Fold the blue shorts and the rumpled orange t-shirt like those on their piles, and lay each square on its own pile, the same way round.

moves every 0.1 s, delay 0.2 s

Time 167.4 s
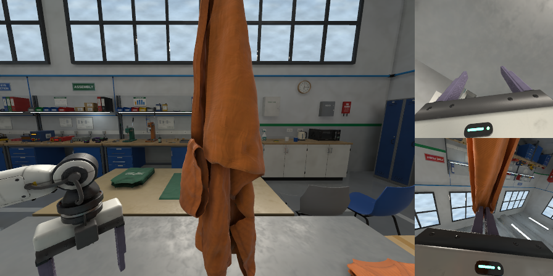C507 R511421325449483584414500448005e590493271 L439589316500600500571500571099e382531268 E500508

L503491496495490490500
L504491496495488489500
R500500500 L505491495495488489500
L505490495495489490500
L505490496495489490500
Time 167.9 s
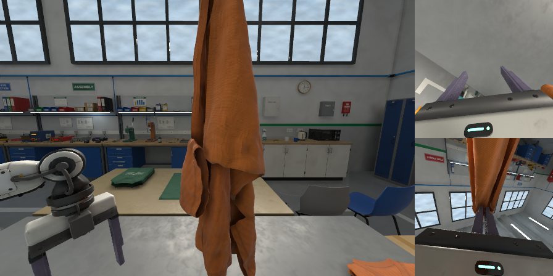C507 R511421325449483584414500448005e590493271 L440585314516599494558495581099e379532265 E500508

L505490496495489489500
L505490495495489489500
L505490495495489489500
L506490496495489489500
L506490496495489490500
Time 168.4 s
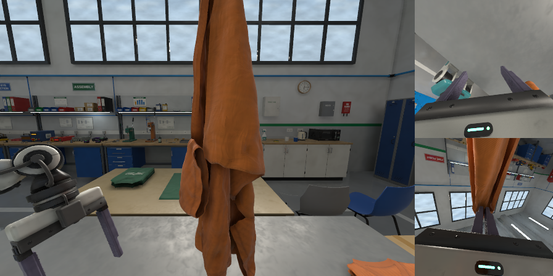C507 R511421325449483584414500448005e590493271 L443579312537592491538494592099e375535259 E500508

L506490496495489490500
L506490495495489489500
L506489495496489489500
L506489496498489488500
L507489496500490488500
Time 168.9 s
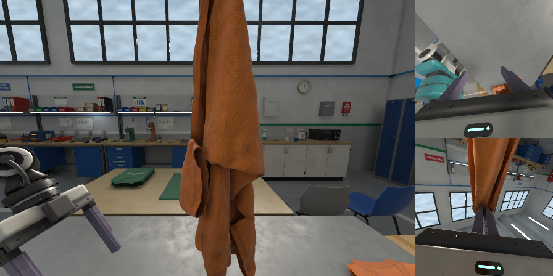C507 R511421325449483584414500448005e590493271 L446574310555583492518497598099e371538252 E500508

L507489496501491487500
L507489496502491487500
L507489496503491487500
L507489496503491487500
L508488496503491486500
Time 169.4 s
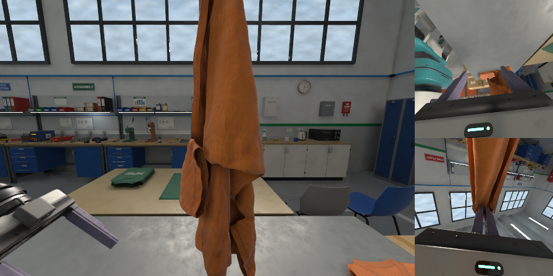C507 R511421325449483584414500448005e590493271 L450568307575566505496496600099e367543239 E500508

L508488496504491486500
L508489496504491487500
L508489495503491487500
L508488495503491487500
L509488496503491487500e503509474
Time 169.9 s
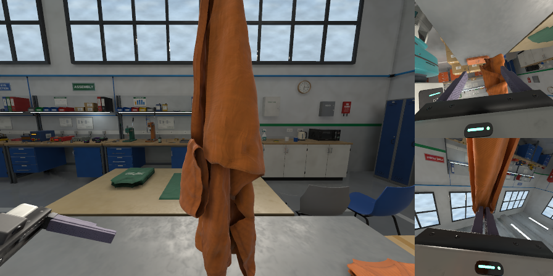C507 R511421325449483584414500448005e590493271 L454562305586547522479493597099e365547223 E500508

L509488496503492487500e503510477
L509488496503492486500
L510488496503491486500
L510488496503491487500
L508490497503493490500
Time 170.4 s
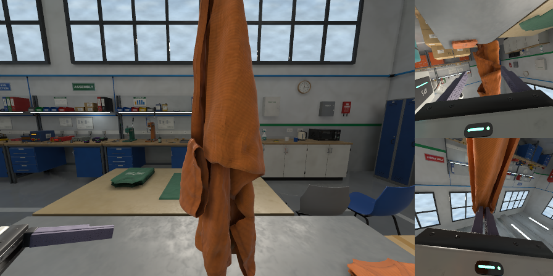C507 R511421325449483584414500448005e590493271 L459555303589520541459496591099e366552209 E500508

L505493498502495493500
L502496499
L501499499
hold
hold
